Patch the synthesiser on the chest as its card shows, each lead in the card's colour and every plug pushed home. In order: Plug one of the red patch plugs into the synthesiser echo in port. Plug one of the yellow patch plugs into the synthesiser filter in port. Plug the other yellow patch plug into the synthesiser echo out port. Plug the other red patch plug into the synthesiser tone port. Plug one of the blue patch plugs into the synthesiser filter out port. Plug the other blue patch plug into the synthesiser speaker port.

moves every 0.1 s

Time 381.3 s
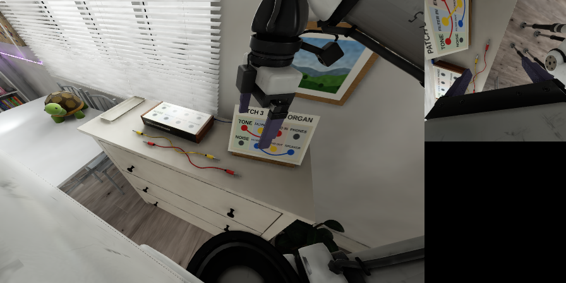C545 R521550314498600501517502401110e582531259 E526545

hold
R500497500
R500490500e500491500
R500482500e500482500
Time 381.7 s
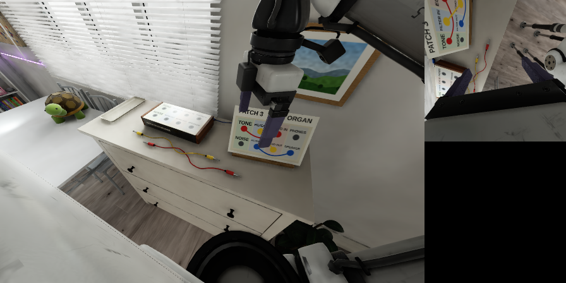C545 R521549314498600501517502401110e582532259 E526545

R500476500e500476500
R500476500e500476500
R500478500e500478500
R500485500e501483500
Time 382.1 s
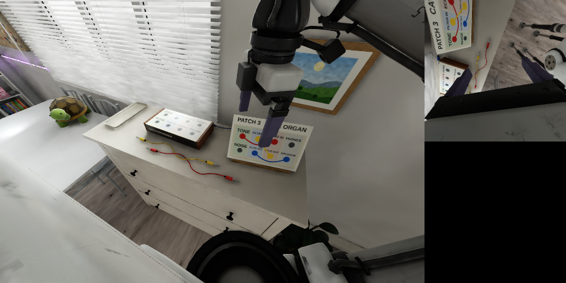C545 R521549314498600502517502401110e582531259 E526545

hold
hold
hold
hold
hold
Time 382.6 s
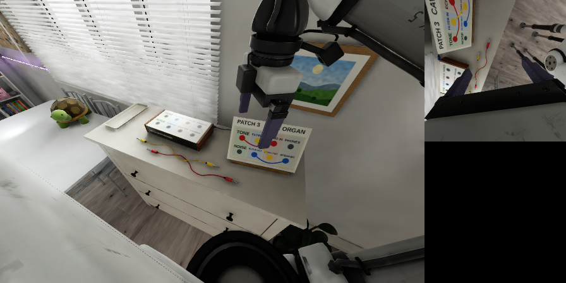C545 R521550314498600501517502401110e582531259 E526545

hold
B500502500
B499506500
B499511500
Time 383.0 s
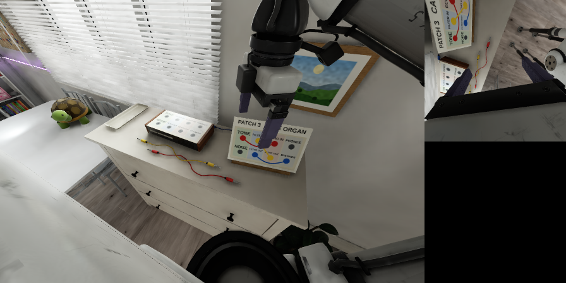C545 R521550314498600502517502401110e582531259 E526545

B498514500
B498518500
B497521500
B497525500
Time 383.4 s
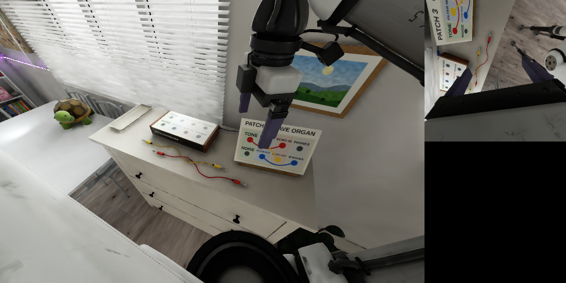C545 R521550314498600502517502401110e583531259 E526545

B497528500
B496531500
B496534500
B496537499
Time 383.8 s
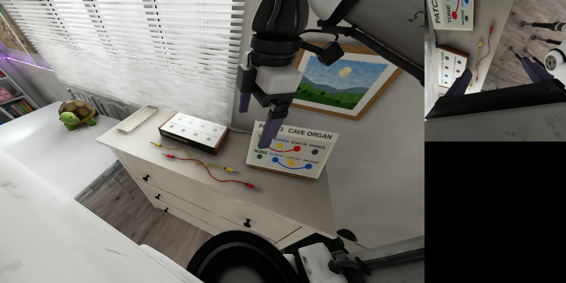C545 R521550314498600502517502401110e584531259 E526545

B496539499
B495541500
B494542500
B494544500
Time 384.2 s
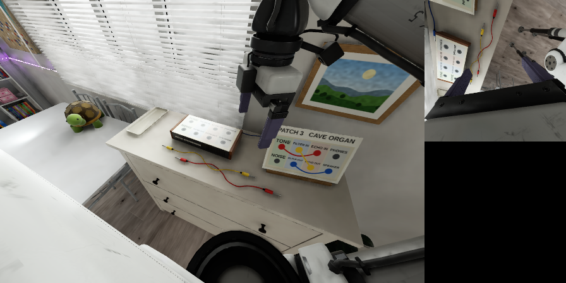C545 R521550314498600502517502401110e584531259 E526545

B495545500
B495546500
B494546500
B494546500
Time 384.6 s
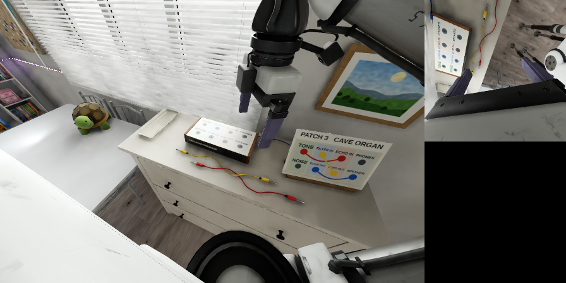C545 R521550314498600501517502401110e584531258 E526545

B494546499
B495546499
B495545500
B495543500
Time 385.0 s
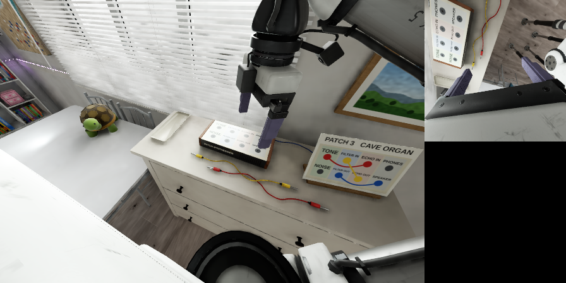C545 R521550314498600501517502401110e584531258 E526545

B495541500
B495540500
B495538500
B496536500
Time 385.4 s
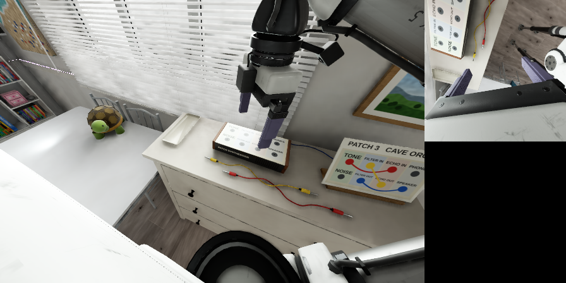C545 R521550314498600501517502401110e584531259 E526545

B496533500
B496530500
B497526499
B498523499
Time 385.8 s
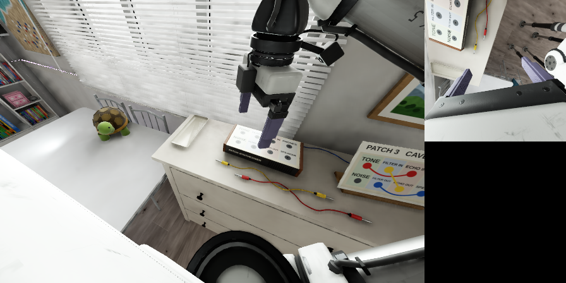C545 R521550314498600502517502401110e583531259 E526545

B498520500
B498516500
B498512500
B499508500
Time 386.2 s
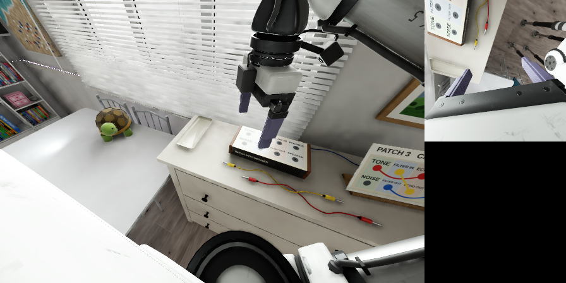C545 R521550314498600501517502401110e583531259 E526545

B499505500
hold
hold
hold
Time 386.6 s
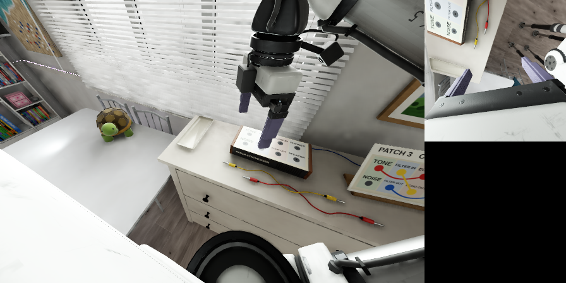C545 R521550314498600502517502401110e582531259 E526545

hold
hold
hold
E492500
E468501
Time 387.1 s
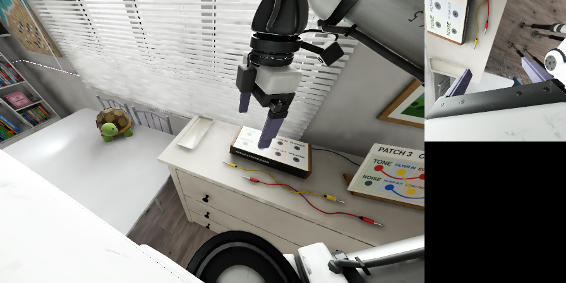C545 R520550314498600502517502402110e582531260 E525545

E435503
E403504
E383505
E381505
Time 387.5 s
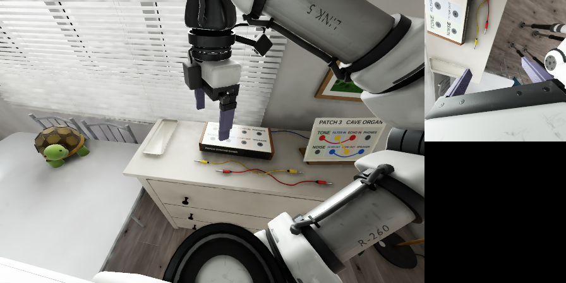C545 R492549317498600501549502413110e569531286 E506546

E399505
E432503
hold
hold
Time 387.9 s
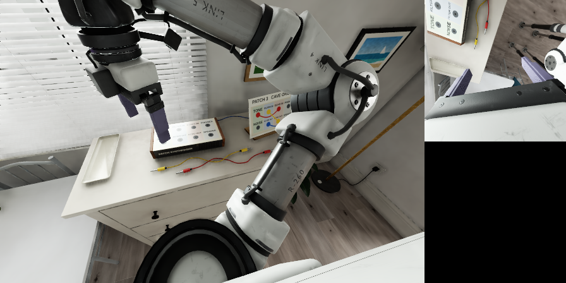C546 R464549310498600500576502435110e546530307 E486547

hold
hold
hold
hold
R501507502500500500460
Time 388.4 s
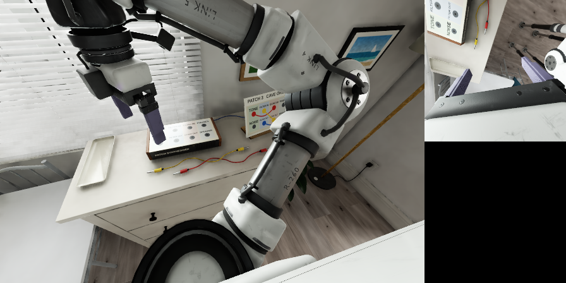C546 R462549309498600500577502436110e545530307 E485547

R502516505500501500460
R503528508499503502460
R503536510498505505500
R503538510496508508460
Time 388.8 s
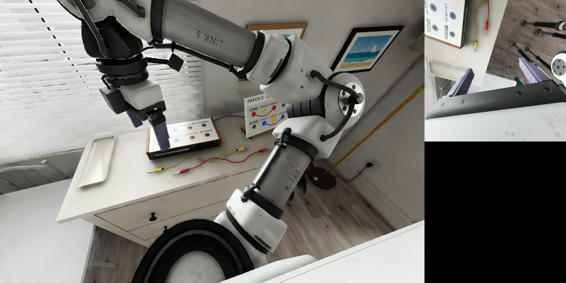C546 R463560312495600499574503433093e549537309 E485547

R503535509493510511460
R502533509492510513460e526539495
R502532509492509514473
R503531509491508514500
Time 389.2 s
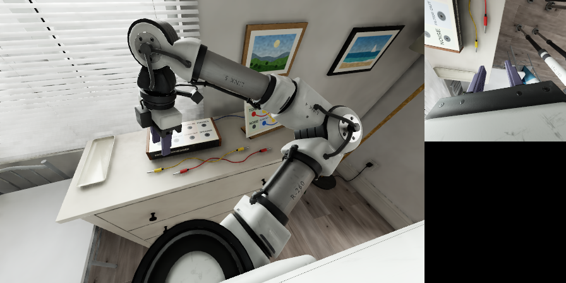C546 R464574316477597490563507423037e559554307 E485547

R504532510491507514500
R505534511491507514500
R505535512491507514500
R505534513490506514500
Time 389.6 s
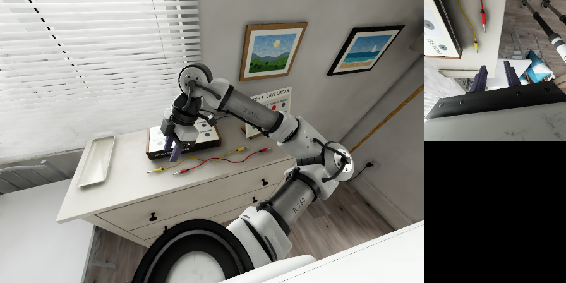C546 R466588321456588481553508416037e568576302 E485547

R505532513490506514500
R505530512490506514500
R505528511491506514500
R504525510491506513500e501543478
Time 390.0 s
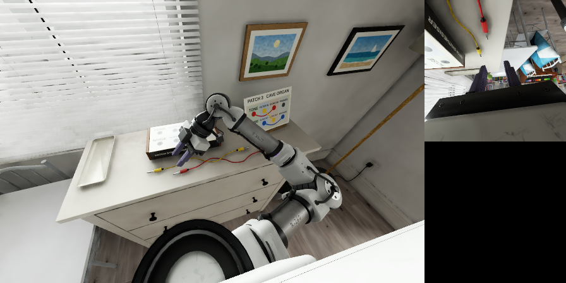C546 R468601326437573474544506410037e571599294 E485547

R503523509491505512500e499536480
R503521507492504510500
R503520506493504508500
R503516504496502505500
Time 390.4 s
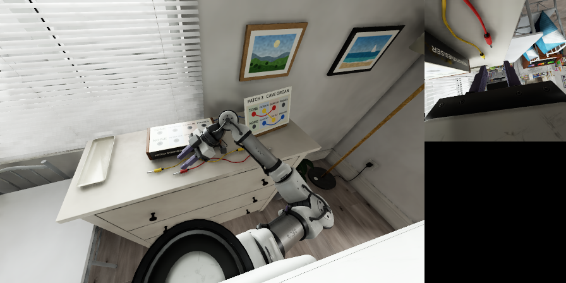C546 R470611329425559470538501407037e570613286 E485547

R503513502498501502500
hold
R500503500
hold
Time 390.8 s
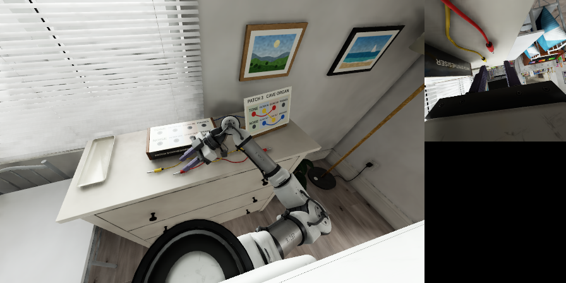C546 R471614330424557470537500407037e569616284 E485547

R500500500
hold
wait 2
R499507501500500500493
R498515501500501500500
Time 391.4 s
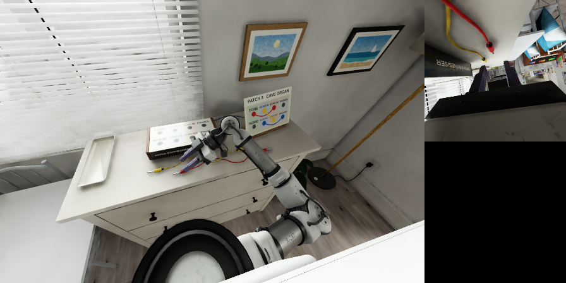C546 R470615330424558470537500407037e569616284 E485547

R498520501
R499521501
R499518501
R500512500
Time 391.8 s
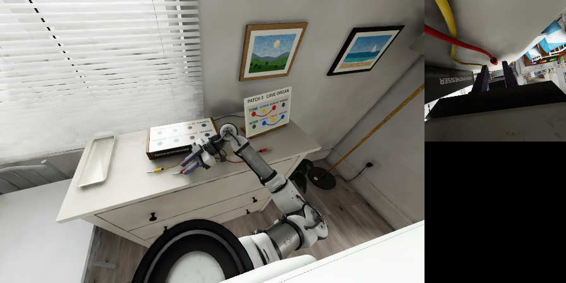C546 R470623330424557471536500407030e568621281 E485547

R500506500
hold
hold
R500500500500500500470
hold
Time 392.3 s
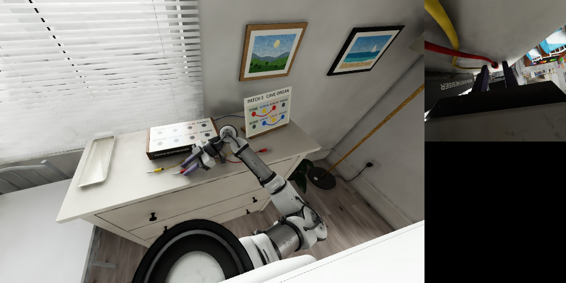C546 R470625330424557471536500407030e568621281 E485547

hold
hold
hold
hold
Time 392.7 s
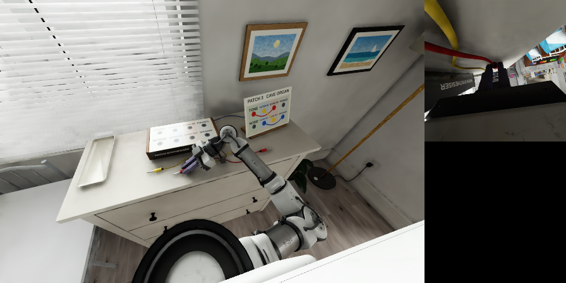C546 R470625330424557471536500407012e568621281 E485547

hold
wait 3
R500495500502501498500
R500490501504502495500
R500487503506503491500
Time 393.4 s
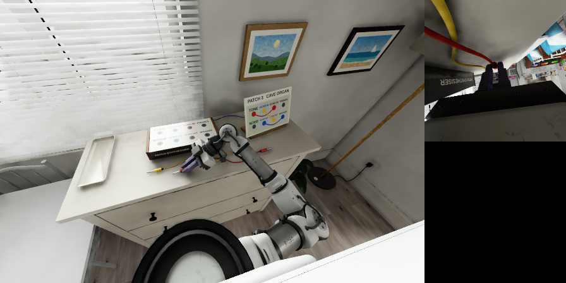C546 R470623330425561473535502406012e569619281 E485547

R500486506508503488500
R500484510509504485500
R500482514509505484500
R500478520508505483500
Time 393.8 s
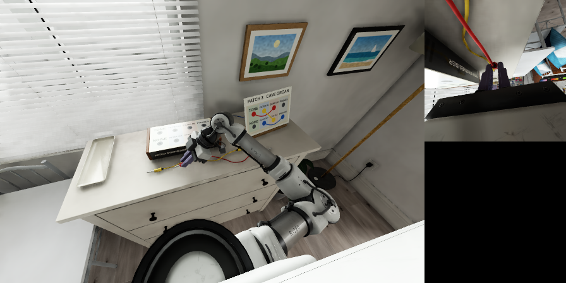C546 R470616334438577485530506405012e571604290 E485547

R500475525507505482500
R500473530507505482500
R500473533507505482500
R500475535506506482500
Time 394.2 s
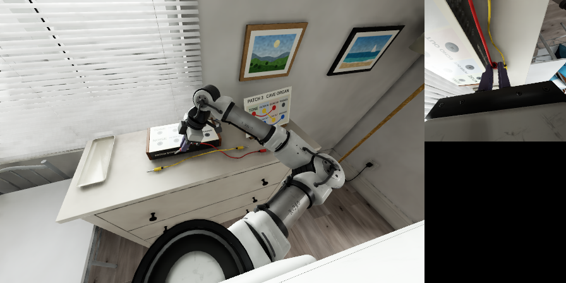C546 R470605346460591498525508404012e567581304 E485547

R500479537505506481500
R501485538504505481500
R500490538504505481500
R501494536504505481500
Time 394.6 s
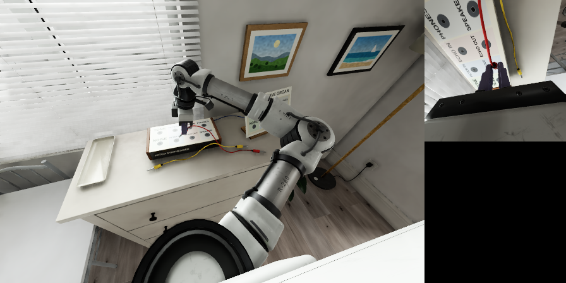C546 R470598362486599505520508402012e554561315 E485547

R501497534503505481500
R501499531502504481500
R501500528502504480500
R501500523502504480500
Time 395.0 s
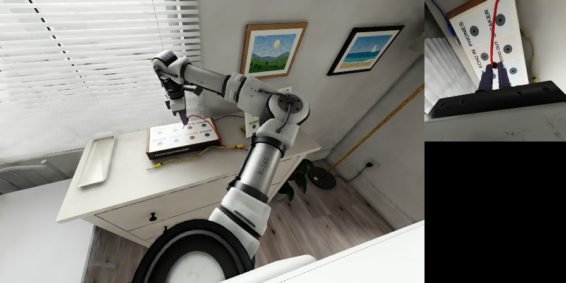C546 R470597375514599508515506401012e538551324 E485547

R501498519501504480500
R502498515500504480500
R502498512500503481500
R502500509500502483500
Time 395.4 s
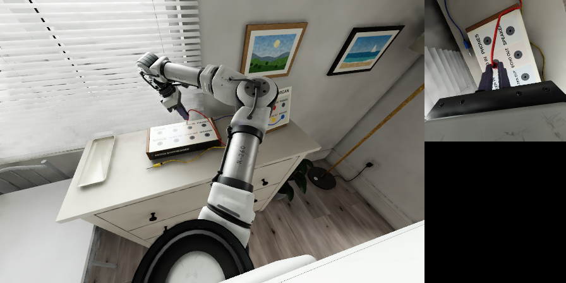C546 R471596382542591507511503401012e523545329 E485547

R502502506499502486500
R502506505499502490500
R502509504500501494500
R502507502500500497500
